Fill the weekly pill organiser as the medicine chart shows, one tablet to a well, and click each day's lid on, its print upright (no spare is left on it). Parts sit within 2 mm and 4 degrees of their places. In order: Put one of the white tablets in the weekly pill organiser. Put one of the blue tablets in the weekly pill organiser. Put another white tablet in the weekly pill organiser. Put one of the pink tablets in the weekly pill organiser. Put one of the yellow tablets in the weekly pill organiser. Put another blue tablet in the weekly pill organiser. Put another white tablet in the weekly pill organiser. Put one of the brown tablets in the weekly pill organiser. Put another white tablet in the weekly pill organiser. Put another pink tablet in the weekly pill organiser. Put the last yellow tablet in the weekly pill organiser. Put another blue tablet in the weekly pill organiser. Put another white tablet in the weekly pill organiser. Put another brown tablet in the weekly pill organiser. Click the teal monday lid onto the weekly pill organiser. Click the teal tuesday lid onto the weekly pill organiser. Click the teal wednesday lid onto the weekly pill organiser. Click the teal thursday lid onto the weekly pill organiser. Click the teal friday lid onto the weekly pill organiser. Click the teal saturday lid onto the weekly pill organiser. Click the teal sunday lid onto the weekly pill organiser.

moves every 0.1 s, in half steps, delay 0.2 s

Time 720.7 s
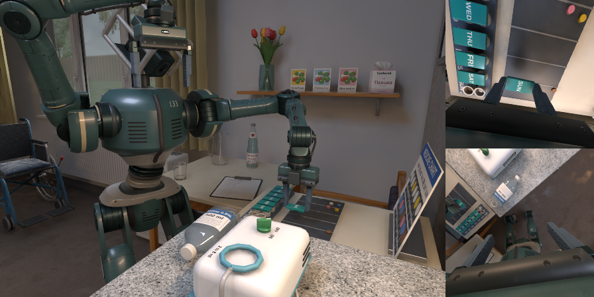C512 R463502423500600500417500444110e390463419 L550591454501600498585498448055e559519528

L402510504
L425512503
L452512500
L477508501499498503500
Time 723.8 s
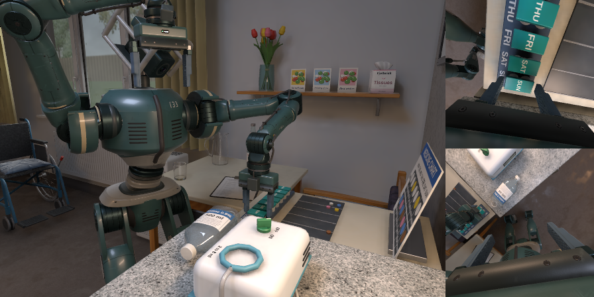C512 R463502423500600500417500443110e391464419 L524596456501600498586498449066e559519519

L498464501
L502432499
L510420494
L518424486e495466509
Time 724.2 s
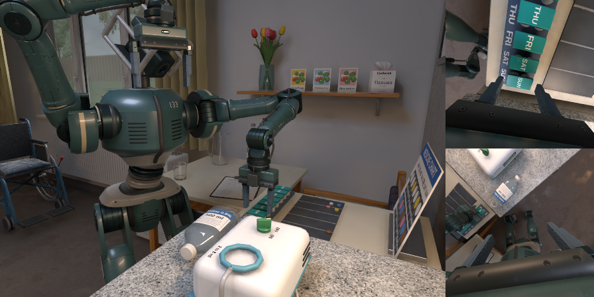C512 R463502423500600500417500444110e391464419 L524589456501600498586498449066e559516521

L536432476501498502500
L546444470
L541456474500500500500
L527466482
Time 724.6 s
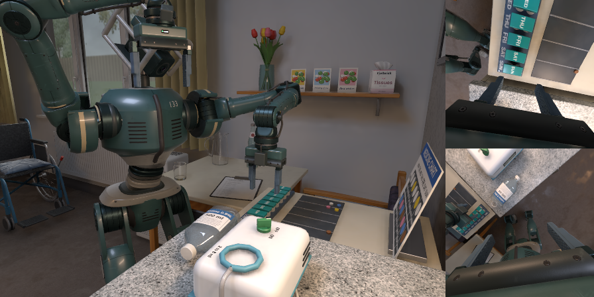C512 R463502423500600500417500444110e390464419 L531574451500600499587499450066e558511522

L513482490
hold
hold
L501500502
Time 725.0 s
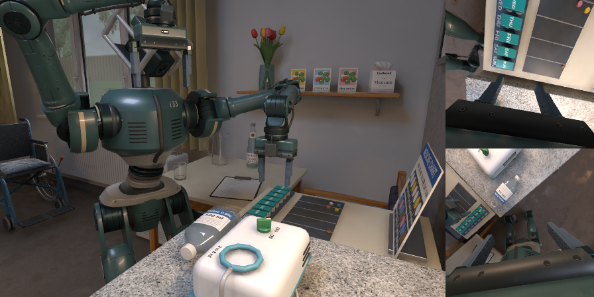C512 R463502423500600500417500444110e390464419 L535569449501600499586499449066e557510521

hold
L500500500
hold
hold
hold
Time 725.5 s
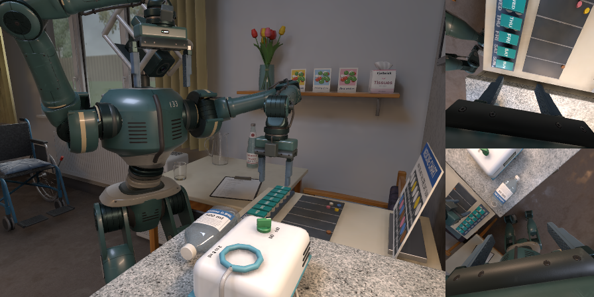C512 R463502423500600500417500444110e390464419 L535569449501600498586499449066e557510521

hold
hold
hold
hold
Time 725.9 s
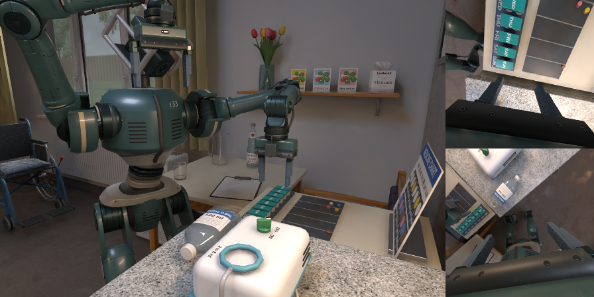C512 R463502423500600500417500444110e390464419 L535569449501600498586499449066e557510521

hold
hold
hold
hold
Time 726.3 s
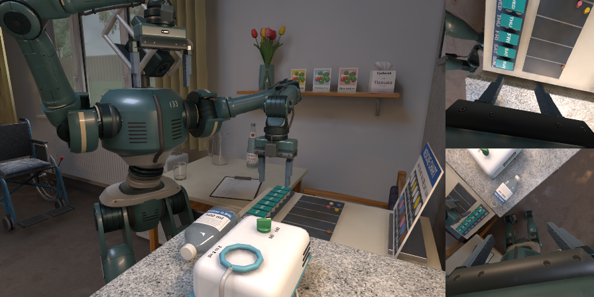C512 R463502423500600500417500444110e390464419 L535569449501600499586499449066e557510521

done
